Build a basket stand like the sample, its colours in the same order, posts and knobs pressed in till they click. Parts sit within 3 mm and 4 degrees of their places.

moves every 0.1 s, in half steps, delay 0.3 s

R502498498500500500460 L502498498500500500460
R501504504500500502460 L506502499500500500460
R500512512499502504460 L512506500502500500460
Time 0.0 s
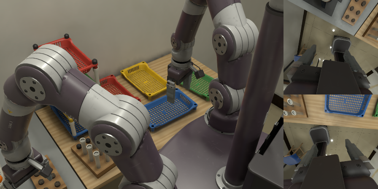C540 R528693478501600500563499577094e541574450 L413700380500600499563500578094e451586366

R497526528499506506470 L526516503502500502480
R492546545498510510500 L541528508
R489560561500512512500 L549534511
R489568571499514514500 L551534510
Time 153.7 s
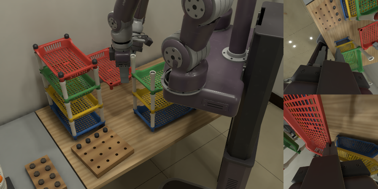C540 R477713555481582446570550551005e507605568 L475674474501600501497499600034e506558448

R503388495 L449552415496492503500
R503390495 L451550412498492504500
R504402493 L452548410498492504500
R504422488 L454548411499492502500
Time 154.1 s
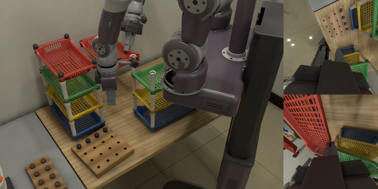C540 R477690555481582446570550551005e512585563 L464686457501600501490499600034e494564446

R505434473497504501500 L451548412497492501500
R506434449497514501500 L450548413497492501500
R504434428498520499500 L450548413498492504500
R495436414498524499500 L450548413498492504500
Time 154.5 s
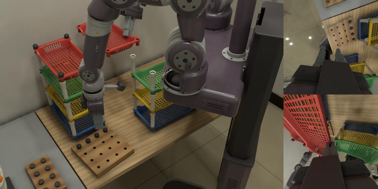C540 R477671553481582446571550550005e518570558 L454696439501600502484498599034e482573437

R487438412497524501500 L451548416497492501500
R481444418497522501500 L452544423497492501500
R482454434497518501500 L461536440497494501500
R486468457497512501500 L475526460499494502500
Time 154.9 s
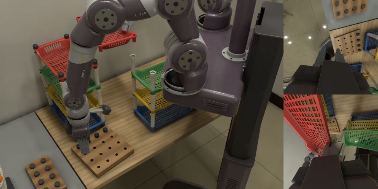C540 R476658537473582450578550538005e525557545 L443706421501600502479499598034e473584426

R496482478497506501500 L489514478
R501490494 L496504491
L501498498
hold
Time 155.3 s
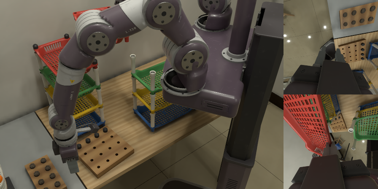C540 R472650525467582453582550528005e531550534 L436714410501600502474499597034e467593418

hold
hold
hold
R504500502 L503498504
hold
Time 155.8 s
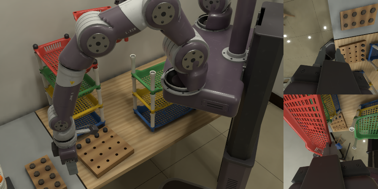C540 R473650525467581452582550528005e532549533 L436714409500600501474499597034e466594417

L503498504
R504498502
hold
hold
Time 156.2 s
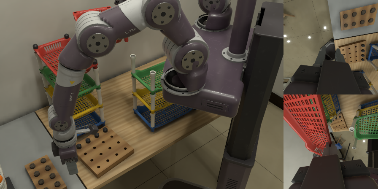C540 R473650525467581452582550528005e531550533 L436714410500600501474499597034e466594418

B498501496
B493503488
B488505477
R507496499501500503500 L505496498499500502500 B483507468
B478509459
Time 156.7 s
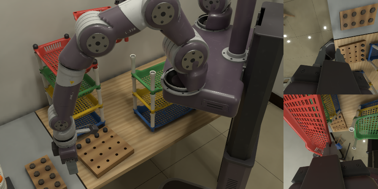C540 R473650525467581452582550528005e532550533 L435714410500600501475499597034e466594418

L505498498 B473511450
B469513442
R501498498 B466515436
B463517431
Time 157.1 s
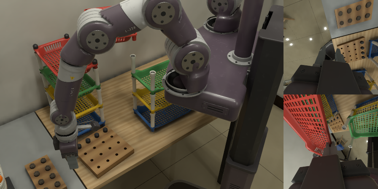C540 R483650527462581456584550520005e543549529 L436714416500600500483499599034e467594421

B461518426
B459519421
B458520419
B457520418
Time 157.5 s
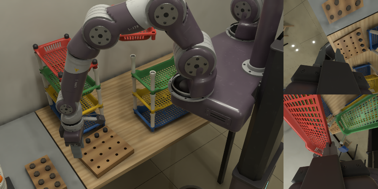C540 R506650528454581464586550504005e565550519 L438714427500600500502500600034e470594426

B457520419
B458520420
B459519423
B461518426
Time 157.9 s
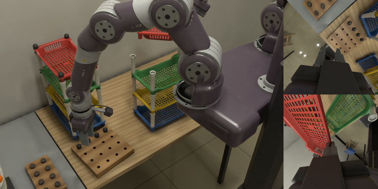C540 R534650523447581476585551483005e589550500 L444714441500600500526500597034e475594433

B463516430
B466515436
B470513444
B474511451
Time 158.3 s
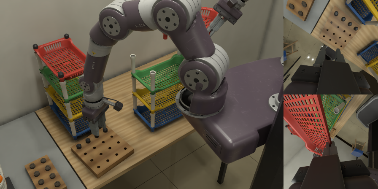C540 R559650511443581489579550464005e607550476 L453714452500600500548500588034e481594437

B478509459
B483507468
B489505478
B494503488
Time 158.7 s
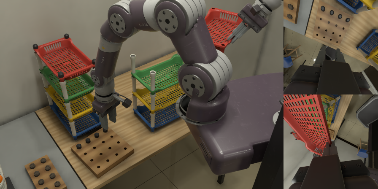C540 R576650498442581499571551451005e617550456 L461714459500600501562499578034e486594440

hold
hold
hold
hold
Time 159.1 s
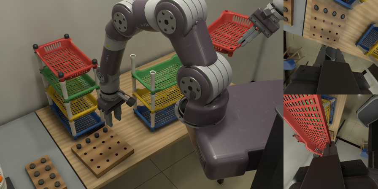C540 R582650493442581503568551446005e620550448 L465714462500600501568499574034e488594441

hold
hold
hold
hold
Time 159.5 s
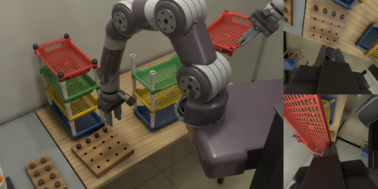C540 R582650494442581503568550446005e620550448 L464714463500600500568500574034e488594441

R490502503500502500500 L500506507
R476508510500504500500 L496518516502502503500
R451516519501508502500 L490536534503504505500
R428522528501514502500 L485552550506506506500
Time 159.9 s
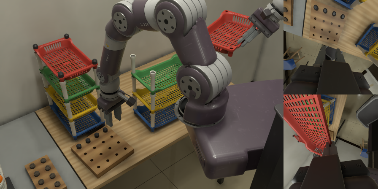C540 R581650493442581503568550446005e620550448 L464714462500600501568499574034e488594441

R412528535501516502500 L481564562507506508500
R407530538501518502500 L479570568509508508500
R407530538501518502500 L480570569509508508500
R406528536501518502500 L480568569509508508500
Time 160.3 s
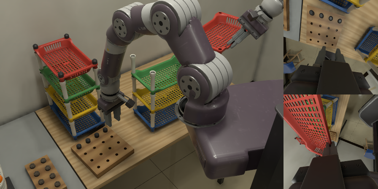C540 R572654497442581506564550442005e615553452 L462722469498600502570500572034e487602445

R406528536501516502500 L482564564509506508500
R408530537502516503500 L484558556509506508500
R413528537502516503500 L489542541508504507500
R421524532501514502500 L494524526
